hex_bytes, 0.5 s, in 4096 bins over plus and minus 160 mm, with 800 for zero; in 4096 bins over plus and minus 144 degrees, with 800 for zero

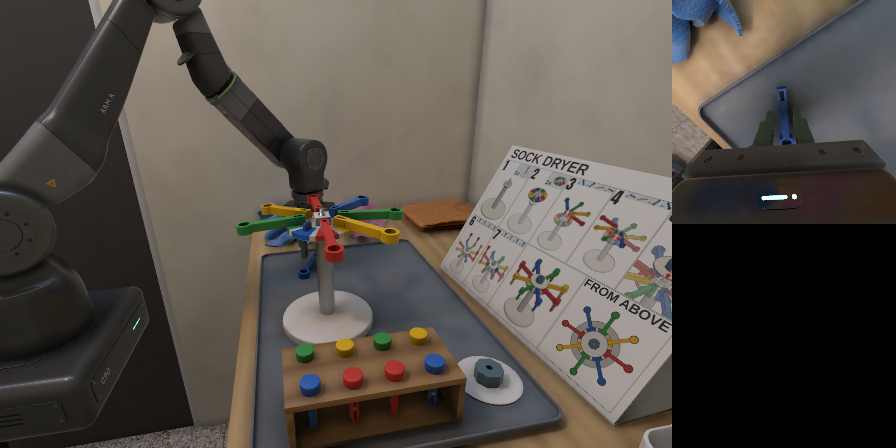R -71 361 755, 0 100 0, 96 0 -26, 25. Base. Camera 396, -1 36 93, 100 4 0

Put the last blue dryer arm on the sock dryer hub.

8027FF8B2800800800C67800800800
